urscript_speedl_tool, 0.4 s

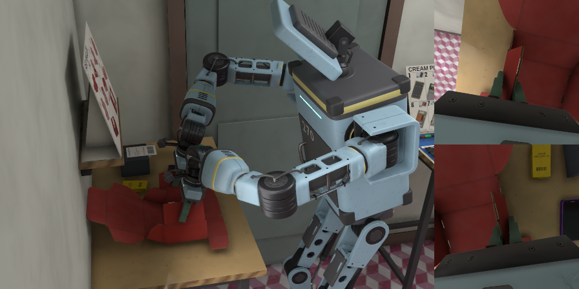R -141 979 1454, -31 95 4, -17 -10 98, 11. L -106 980 1261, -29 95 -14, -17 9 98, 15. Base. Camera 1089, 0 50 87, 100 0 0

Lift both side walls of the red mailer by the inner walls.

speedl(in_tool([-0.012, 0.114, 0.035, 0.56, 0.01, 0.18]), a=5) # right
rq_move(201) # right
speedl(in_tool([-0.011, -0.125, 0.027, -0.55, 0.00, -0.18]), a=5) # left
rq_move(201) # left
set_base([0.000, 0.000, 0.000])
